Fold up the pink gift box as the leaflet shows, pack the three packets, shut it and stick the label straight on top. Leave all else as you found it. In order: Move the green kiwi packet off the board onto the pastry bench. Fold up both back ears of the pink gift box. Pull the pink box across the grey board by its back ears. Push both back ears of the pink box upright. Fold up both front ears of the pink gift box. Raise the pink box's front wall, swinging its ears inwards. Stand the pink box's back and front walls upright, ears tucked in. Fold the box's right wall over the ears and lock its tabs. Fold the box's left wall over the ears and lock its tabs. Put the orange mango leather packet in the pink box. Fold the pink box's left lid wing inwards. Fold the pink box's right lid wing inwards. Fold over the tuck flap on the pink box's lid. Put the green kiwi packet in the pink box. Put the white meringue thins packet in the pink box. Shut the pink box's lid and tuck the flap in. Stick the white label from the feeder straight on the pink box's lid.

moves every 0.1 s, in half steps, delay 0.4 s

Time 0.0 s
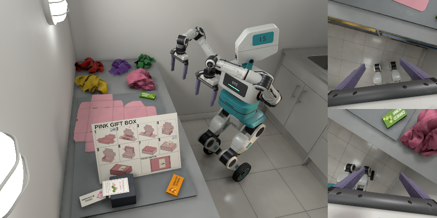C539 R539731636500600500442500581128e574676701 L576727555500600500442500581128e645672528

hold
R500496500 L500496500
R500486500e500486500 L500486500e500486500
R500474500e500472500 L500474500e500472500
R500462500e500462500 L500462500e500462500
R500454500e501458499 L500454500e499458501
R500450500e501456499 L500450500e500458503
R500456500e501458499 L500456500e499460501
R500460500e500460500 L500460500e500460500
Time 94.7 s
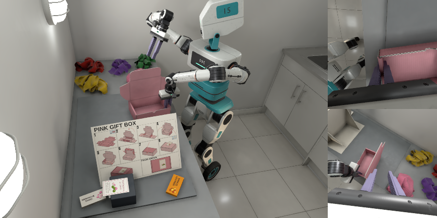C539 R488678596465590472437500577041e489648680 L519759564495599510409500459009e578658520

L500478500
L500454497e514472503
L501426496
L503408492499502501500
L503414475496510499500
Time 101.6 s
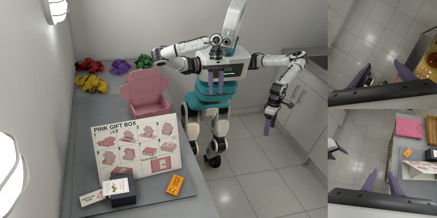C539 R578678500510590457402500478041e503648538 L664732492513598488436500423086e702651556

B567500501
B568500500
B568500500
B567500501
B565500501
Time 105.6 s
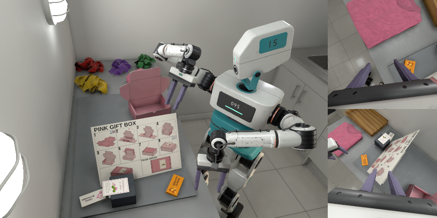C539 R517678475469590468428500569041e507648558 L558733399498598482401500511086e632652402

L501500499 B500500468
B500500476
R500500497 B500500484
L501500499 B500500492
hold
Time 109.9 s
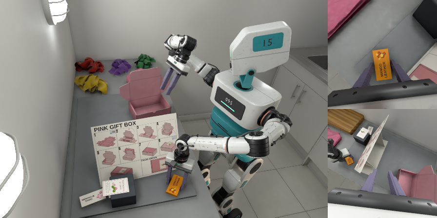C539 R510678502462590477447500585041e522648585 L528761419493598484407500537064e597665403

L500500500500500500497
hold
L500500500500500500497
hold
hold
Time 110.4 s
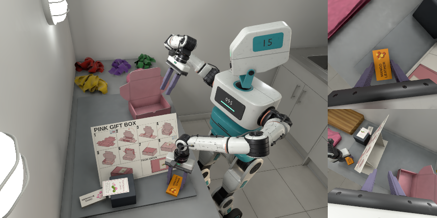C539 R510678502462590477447500585041e522648585 L528761419493598484407500537058e597665403

L500496500
L500478500500504500500
L500456500500510500500
L503430500499516501500e521460499
L507410501497520503500e530450499
L517402503496520501500e540452495
L525404503497520500500e545456492
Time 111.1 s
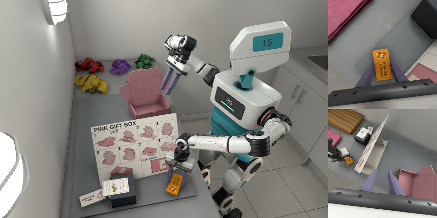C539 R510678502462590477447500585041e522648585 L528757419493598484408500539055e597664403

L530406502499520501500e548458492
L531406500499520501500e551462492
L533406502497522500500e548466495
L532406505496522501500e547470496
L532408505497520503500e545472498
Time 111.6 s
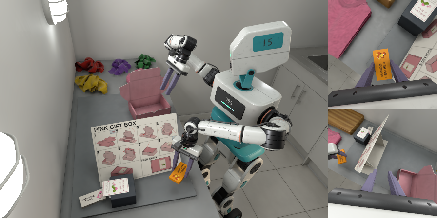C539 R510678502462590477447500585041e521648585 L533733419488598483417499555055e607652401

L533408502499520501500e542474500
L533408502497520500500e540476503
L531410503497520500500e534478506
L525428503497516500500e525482506
L518448502499510501500e518488504
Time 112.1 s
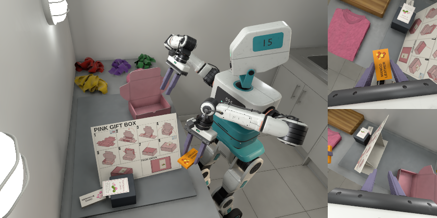C539 R510678502462590477447500585041e521648585 L542707420482597484430499571055e621643399

L508474500500506500500
hold
hold
hold
hold
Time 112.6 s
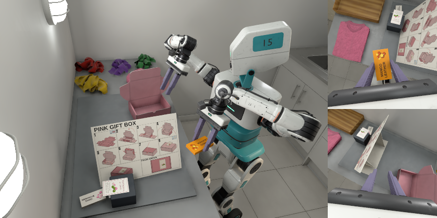C539 R510678502462590477447500585041e522648585 L548687420479596485441500581055e630638400

hold
L500500497
hold
hold
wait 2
B500500495
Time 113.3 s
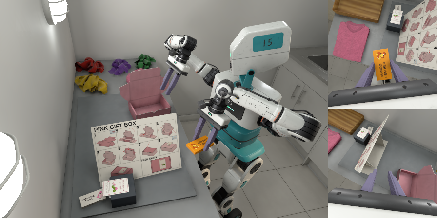C539 R510678502462590477447500585041e522648585 L548687420479597485442500581055e630638400

B500500486
B501500475
B501500465
R499500501 L497500503 B501500455
R500500503 B501500447
B501500440
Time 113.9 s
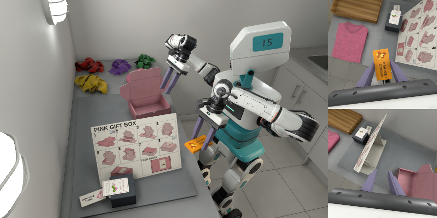C539 R510678504462590478449500586041e523648587 L547687421479597485443500582055e628638400

B501500434
B502500429
B502500425
B502500423
R501500501 B501500421
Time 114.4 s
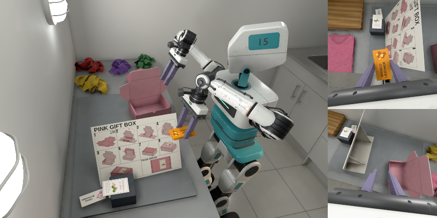C539 R510678528458590486467500594041e537648605 L528687440476597490461500592055e606638402

R501500501 L501498501 B501500421
B502500423
B502500427
B502499431
B501499437
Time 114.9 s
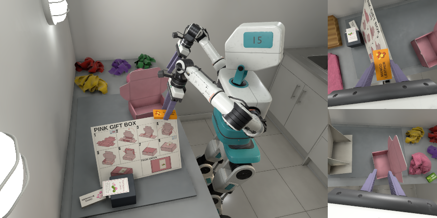C539 R518678561456590498496500600041e565648626 L510687471475597497489500599055e574638412

B501500444
B501500451
L499500496 B501500460
R499500499 B501500469
B500500479
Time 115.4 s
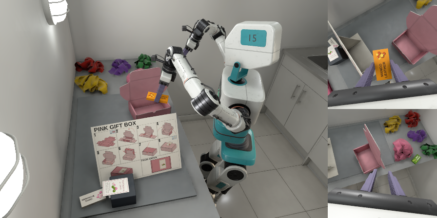C539 R533678588457590510522500597041e597648638 L502687503475597504516500599055e547638430

B500500490
R499500499 L500500497
L500500497
R499500499
hold
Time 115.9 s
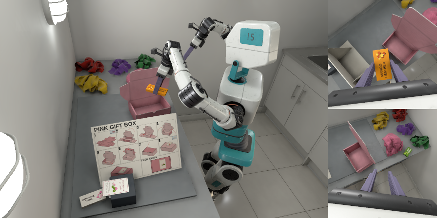C539 R542678599458590515534500594041e614648641 L500687518475597507528500596055e535638442

hold
hold
R499502499500502500500
R496516487499508499500
R492534472496516496500
R483552455493526493500
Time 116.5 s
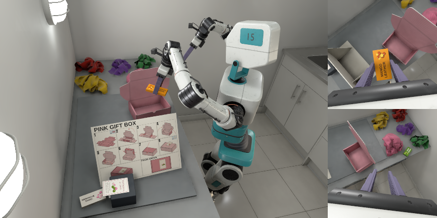C539 R542678598459590515534500594041e614648641 L501687518475597507528500596055e535638441

R476568442490534490500
R477574436490536490500
R479574436490536490500e434490453
R479572436490538490500e435494451
R478572435489538491500e434502450
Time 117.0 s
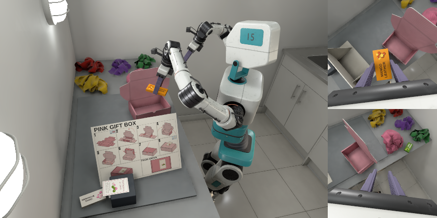C539 R540685592463591518545501589041e608646637 L501687518475597507528500596055e535638441

R478574435489536491500
R477574436490536490500
R475574440490538490500
R474574450490534493500
R463576480493522496500
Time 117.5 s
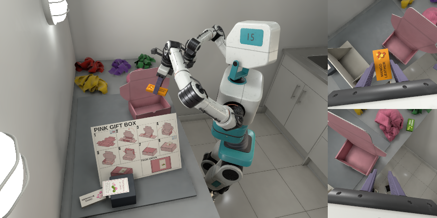C539 R534705575479596520574502567041e589645624 L501687518475597507528500596055e535638442

R453578512e473540496
R454582528e483540506
R464586527e484544510
R480592517e484546507
R493594507e484542501
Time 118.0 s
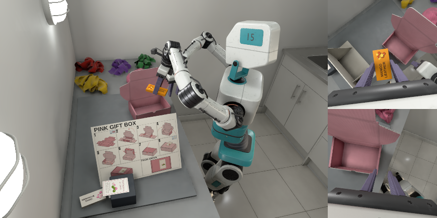C539 R526726561493598516591499541041e573653612 L500687517475597507528500596055e535638442

R500578500
R500556497499500501466
R500534500
R500518500
R500506500
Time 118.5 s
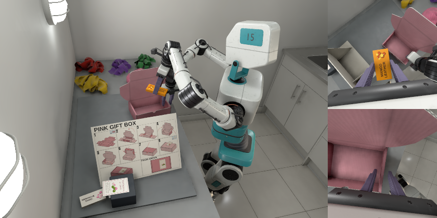C539 R518751567494599516591499541041e568665613 L500687518475597507528500596055e535638441

hold
hold
R501502501500498500497
R500502506500492500500
R498502513500484500500
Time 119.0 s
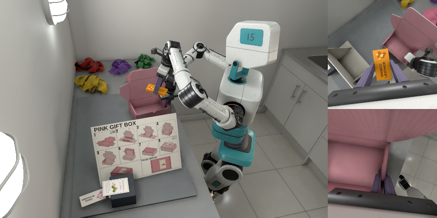C539 R518760567493599515591500541009e566669613 L501687518475597507528500596055e535638441

R496502521500474500500
R494502528500468500500
R491502531500466500500
R488502528500464500500 L499504501
R486502525500464500500e513500518 L497520508
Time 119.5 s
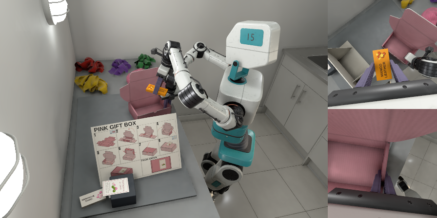C539 R518760568492599515587500549009e567670614 L501687518475597507528500596055e535638441

R483502525500464500500 L494544517500502497500
R480502525500464500500 L490570530499502496500
R479502521500464500500 L487590538497502494500
R479502518500464500500 L487598541497504494500e470528535
R479502515500466500500 L487600538499504496500e471528537
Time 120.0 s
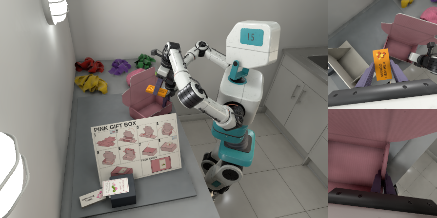C539 R515760575487599511567500575009e571670621 L500690519476597507528500596055e534639442

R482502513501472501500 L487598538499504496500e471534539
R486504508501480501500 L487594538500504494500e473536541
R493516507500490500500 L490578532
R497526506 L493556524500502497500
R499528504 L496528513
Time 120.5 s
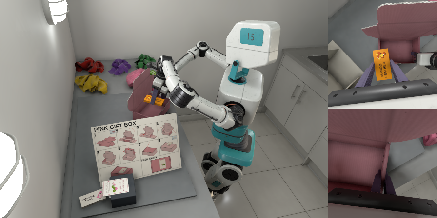C539 R510760580484599507539500592009e573672624 L497716529481598506531501595055e526646450

hold
L496502501
hold
hold
hold
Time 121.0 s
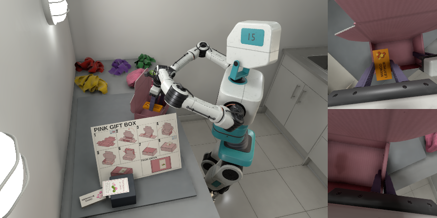C539 R508760580484599505533500595009e574673625 L496731535484599506533500594055e521653459

L494500503
hold
L494502503
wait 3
L490514510
L484528518
L480546522
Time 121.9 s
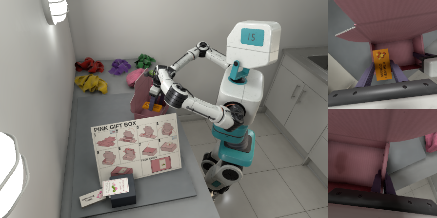C539 R508760580484599505533500595009e574673625 L495731535484598506533500594055e521654459

L480560522
L486568514e490526521
L493572507
L497572503
L497570500
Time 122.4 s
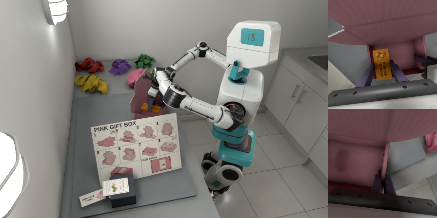C539 R508760580484599505533500595009e573673625 L492738539484599506533500594055e519657462

L497554500
L497534503500500500512
L497516503
hold
hold
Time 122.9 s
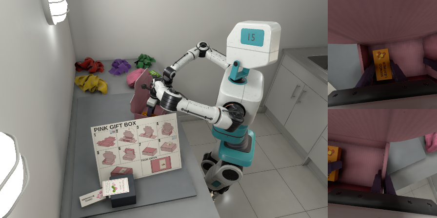C539 R508760580484599505532500595009e574674625 L491757540484599506533500594055e516665466

L499494501
L503452500e509468492
L504408496501498499497e516448479
L502394482504490496500e517450461
L492406463509480492500e516464442
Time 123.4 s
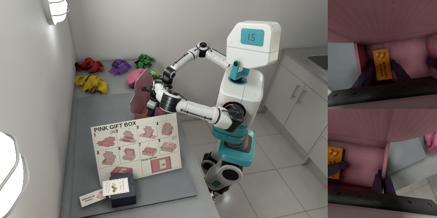C539 R508760580484599505532500595009e574674625 L491759540484598506533500594067e516668467

L469436443516468487500e512486424
L451466425520460483497
L439486417521456482500
L431492419521454482497
L429492427521454482500
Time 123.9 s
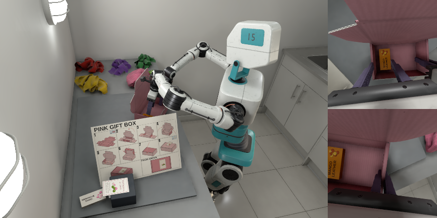C539 R508760580484599505532500595009e573673625 L491736534486598510522493597064e519657458

L423488441521456485497e509518460
L414480475521456485500
L411470509521458485497
L435476533513472490500
L468486545504488496497
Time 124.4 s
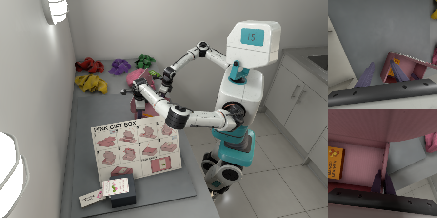C539 R508760580484599505532500595009e574673625 L474731513495596527478472594055e522663436

L498494538500496500500
L517500520500500503497
L525502506501504507500
L527504502498506510497e514486469
L530504505498508513500e516486468
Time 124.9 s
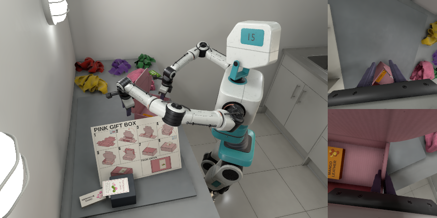C539 R508760580484599505532500595009e574673625 L459724517496592538452465580049e519666443

L534502509500510514497e516488468
L535502513500510514500
L538504519498512516497
L537504526497512517500
L535504533497512520497
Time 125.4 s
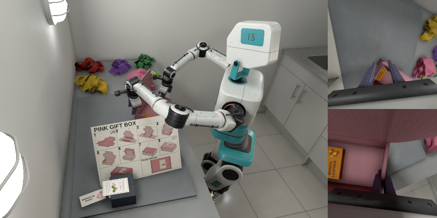C539 R508760580484599505532500595009e574673625 L467724519489592538460461583040e522663437

L535504544497514520500
L533504560497516517500
R499528501506500497504 L532506572497520517500e493478538
L535514587497522517500
L530518599498520513496
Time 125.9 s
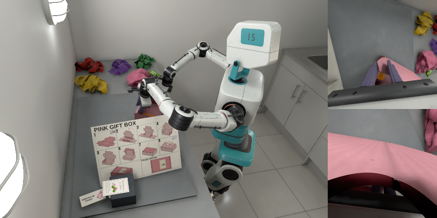C539 R508760581483598504533502595009e574674626 L476724522475590537475457587036e526660431

R496506504499500499490 L496504504499500499510
R496504501500498497494 L500512494499502493500
hold
R497506494 L504504507503508497504
L504502507
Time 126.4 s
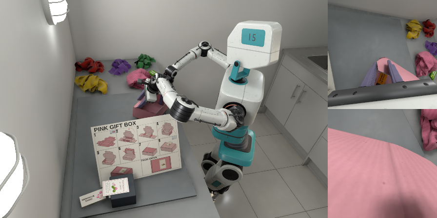C539 R509760583479598500535507593012e577674629 L475720530457584533485458589038e526653437

R499506496 L500504500500502497497
hold
L501500504501502499509
L494500503503500492500
L483500500504496482500
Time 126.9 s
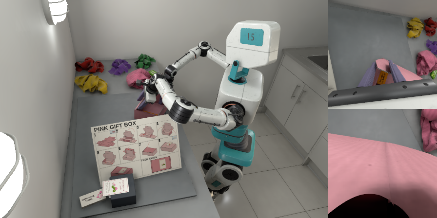C539 R508760584480598501535506594009e578674630 L475722528460586533485459590040e526655435

L473500496506494477500
R499508496504500496500 L465500490506492477500
R499510496506500494500 L461502486504492476500
R499512496503500494500 L456506484504492476500
R499514496500500494500 L455512480504492476500e486518522
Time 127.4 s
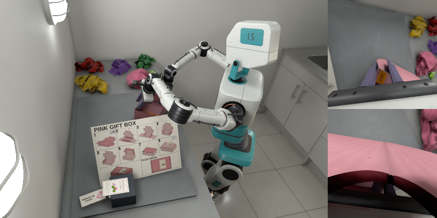C539 R508760584481598502534505594009e577674629 L473721528467588534479459589047e525656436

R500516497501500493500 L456514476504492476500
R500522497 L461514471506492477500
R500528497500500494500 L468514473506492477500
R500532497 L478510480503494483500
hold
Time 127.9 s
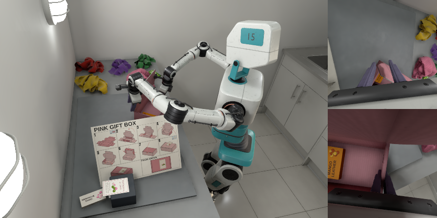C539 R508760584482598507534500594009e575673626 L464722524484592536465461585048e521661441

hold
L493504501500500500460
L493504501500500500460
L496504501500500500460
hold
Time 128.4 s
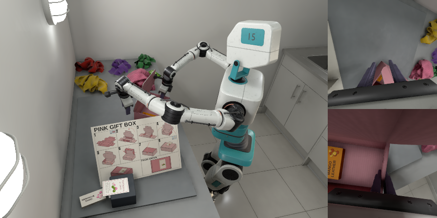C539 R508760584483598507534499594009e574674626 L458724518497592539454465581048e518666446

L494504500500498500467
hold
hold
hold
hold
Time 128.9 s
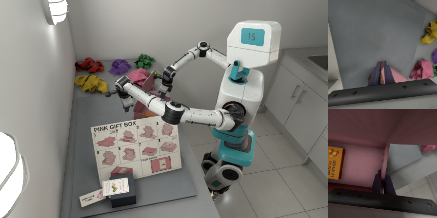C539 R508760584483598507534499594009e574674626 L458724518497592539454464581006e518666446

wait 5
L494506503
L493508501
hold
hold
L507504501504494510500
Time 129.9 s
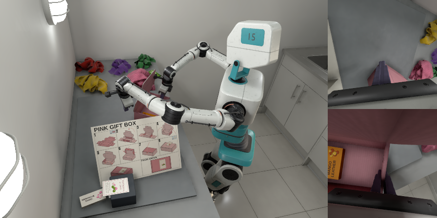C539 R508760584483598507534499594009e574674626 L458724518496592539454464581000e518666446

L518502502511488520500
R500532497500500494497 L525500500515484524500
L525502503514486523500e535488430
L527506510508494514500
L527508513501502507500
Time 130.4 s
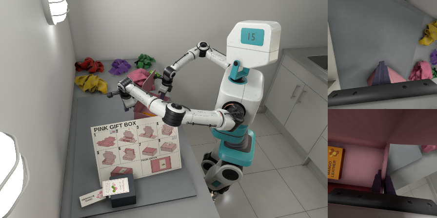C539 R508760584483598507534499594009e574674626 L459725519490591541453460579000e519666442

L525512509497506503500
L524512504496508504500
L527512507494510508500
L528512509496512510500
L532512516496514510500
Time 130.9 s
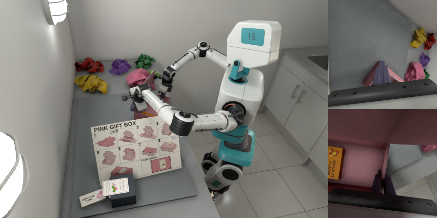C539 R508760584483598507534499594009e574674626 L467725520473584546456447572000e526664427

L534512523494514511500
L532510530490514513500
L528510529490514513500
L518510519496510507500
hold
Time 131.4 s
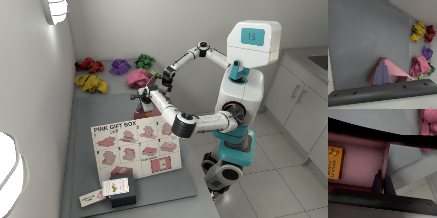C539 R508760584483598507534499594009e574674626 L475727521470584545467446577000e528663424

hold
L500506506
L503506509499504499500e500492506
L511512523496510507500
L518516538493516515500
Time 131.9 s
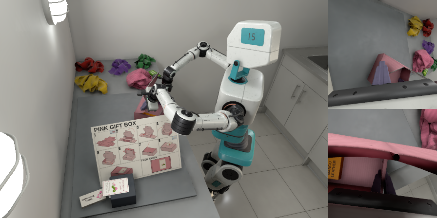C539 R508760584483598507534499594009e574674626 L481728526465583544479448583000e527661426

L514508548489518514500
L504498552486514508500
L491490559489508503500
L480486562494502500500e487480569
L466488562499498501500e488486568
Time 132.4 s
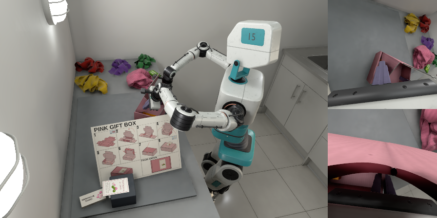C539 R508760584483598507534499594009e574674626 L484729531462582543490450586000e527659429

L454490553500494506500e490494558
L453496541501496507500e491500542
L459500527501496507500
L473502512
L487502507
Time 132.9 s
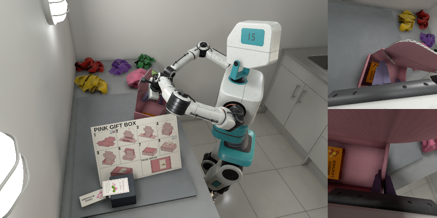C539 R508760584483598507534499594009e574674626 L480726546460583538494456590000e523654447

hold
hold
hold
L523508492
R500528497501500496529 L550516482
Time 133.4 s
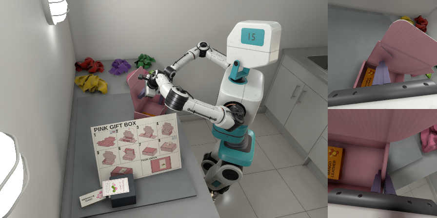C539 R508760584483598507534499594009e574674626 L474725550456582537494456590000e521654454

R500516497 L558524479
R500504497 L557528484500502497500e507492482
R500500497 L547528491497514494500e504498484
L535526496493528493500
R501500499 L531528500492534491500
R500492500 L530530505493532490500
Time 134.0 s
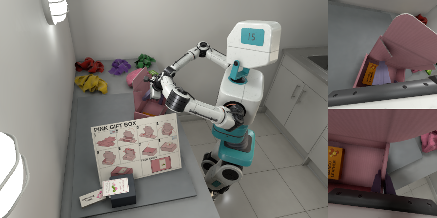C539 R508760584483598507534499594009e574674626 L483727547456581538494455589000e522653450

R501458501 L527532504493532490500
R501420501e513460502 L524532504492532491500
R500406506e516454502 L523534506492530491500
R497410514497504500462e518460504 L524540510493528493500
R495434532489518500500 L520548520496518496500
